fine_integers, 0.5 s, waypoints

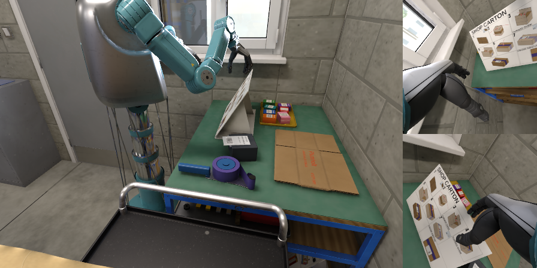R 487 -131 1143, -7 13 -99, 98 -15 -9, 61, tips 15 9 124, 21 84 126, 4 85 125. L 359 198 1105, 0 0 -100, -100 0 0, 96, tips 15 12 123, 21 -106 124, 4 -106 125. Base. Camera -91 -1067 1409, 32 81 -49, 92 -39 -3
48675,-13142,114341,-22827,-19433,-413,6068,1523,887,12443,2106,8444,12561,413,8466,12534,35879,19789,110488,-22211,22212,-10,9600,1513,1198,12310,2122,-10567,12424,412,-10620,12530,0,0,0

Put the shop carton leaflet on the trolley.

52708,-12785,113588,-23202,-16115,-1068,3901,1531,2070,12385,2105,7288,12508,415,7428,12489,35870,19796,110455,-22215,22215,0,9600,1513,1198,12310,2122,-10567,12424,412,-10620,12530,-4,-1,-4
